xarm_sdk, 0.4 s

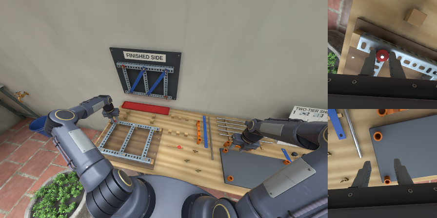R 401 -348 960, 0 0 -100, -10 -99 0, 44. L 509 519 872, 0 0 -100, 31 -95 0, 25. Base. Camera 51 17 1593, 67 14 -73, 20 -98 0
right.set_servo_cartesian([400.9, -347.8, 960.4, -180.0, 0.0, -5.8])
right.set_gripper_position(342)
left.set_servo_cartesian([508.8, 518.8, 871.9, 179.9, 0.2, 17.9])
left.set_gripper_position(192)
base.move(0.0, 0.0, 0.0)

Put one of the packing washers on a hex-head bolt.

right.set_servo_cartesian([400.9, -347.7, 960.4, -180.0, 0.0, -5.8])
left.set_servo_cartesian([508.9, 518.3, 863.1, 179.9, 0.2, 17.9])
left.set_gripper_position(4)
